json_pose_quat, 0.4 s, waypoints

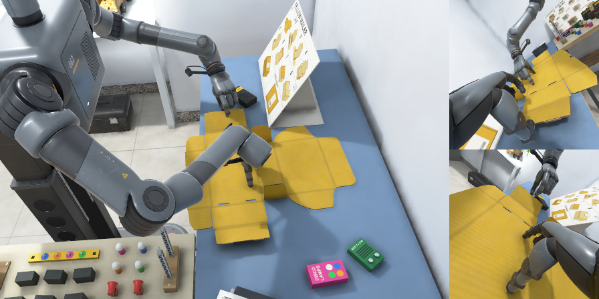R 503 -12 15, 0 2 -100, 3 100 2, 68, tips 17 -11 122, 29 102 125, 6 44 75, -13 40 67. L 450 216 61, 15 -37 -92, -32 86 -40, 40, tips 16 -7 115, 27 -83 116, 6 -44 75, -13 -40 67. Base. Camera 455 -792 932, -2 69 -72, 100 -6 -8
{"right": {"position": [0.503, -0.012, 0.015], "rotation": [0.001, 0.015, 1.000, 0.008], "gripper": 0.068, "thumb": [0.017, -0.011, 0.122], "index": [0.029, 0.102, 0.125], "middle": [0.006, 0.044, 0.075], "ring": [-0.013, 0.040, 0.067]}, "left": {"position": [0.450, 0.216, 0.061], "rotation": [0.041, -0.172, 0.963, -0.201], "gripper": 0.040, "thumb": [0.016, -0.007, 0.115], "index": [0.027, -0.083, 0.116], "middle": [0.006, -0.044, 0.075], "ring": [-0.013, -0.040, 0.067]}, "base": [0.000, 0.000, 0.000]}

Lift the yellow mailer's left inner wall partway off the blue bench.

{"right": {"position": [0.502, -0.015, -0.002], "rotation": [-0.001, 0.017, 1.000, -0.001], "gripper": 0.053, "thumb": [0.019, 0.006, 0.126], "index": [0.027, 0.088, 0.127], "ring": [-0.013, 0.041, 0.067]}, "left": {"position": [0.453, 0.186, 0.084], "rotation": [0.038, -0.178, 0.961, -0.208], "gripper": 0.033, "thumb": [0.019, -0.014, 0.113], "ring": [-0.013, -0.041, 0.066]}, "base": [0.000, 0.000, -0.002]}
